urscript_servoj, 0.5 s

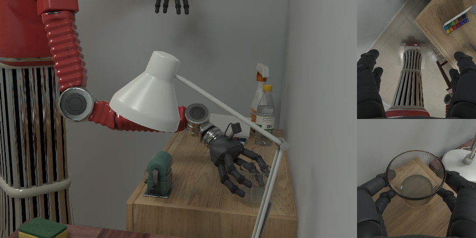R joints -1 17 36 81 -34 -51 151, 333 -759 52, 16 -84 -52, -98 -19 0, 72, tips 19 -45 146, 18 44 147, -18 43 147, -18 -44 146. L joints 104 0 -84 61 -81 102 -28, 544 -53 458, 0 0 -100, 0 -100 0, 126, tips 18 74 147, 18 -74 147, -18 -74 147, -18 74 147. Torso joints 573. Camera -424 -1501 487, 55 79 -25, 82 -57 2
servoj([-0.0232, 0.2912, 0.6206, 1.4209, -0.5895, -0.8878, 2.6388]) # right
rq_move(109) # right
set_thumb([0.019, -0.045, 0.146]) # right
set_index([0.018, 0.044, 0.147]) # right
set_middle([-0.018, 0.043, 0.147]) # right
set_ring([-0.018, -0.044, 0.146]) # right
servoj([1.8096, 0.0060, -1.4616, 1.0609, -1.4218, 1.7768, -0.4869]) # left
rq_move(0) # left
set_thumb([0.018, 0.074, 0.147]) # left
set_index([0.018, -0.074, 0.147]) # left
set_middle([-0.018, -0.074, 0.147]) # left
set_ring([-0.018, 0.074, 0.147]) # left
set_torso([0.573])

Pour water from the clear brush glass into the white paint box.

servoj([-0.0424, 0.2802, 0.6320, 1.5439, -0.5442, -0.9695, 2.5647]) # right
rq_move(62) # right
set_thumb([0.019, -0.056, 0.146]) # right
set_index([0.018, 0.055, 0.147]) # right
set_middle([-0.018, 0.055, 0.147]) # right
set_ring([-0.018, -0.055, 0.146]) # right
servoj([1.8097, 0.0070, -1.4613, 1.0623, -1.4216, 1.7768, -0.4863]) # left
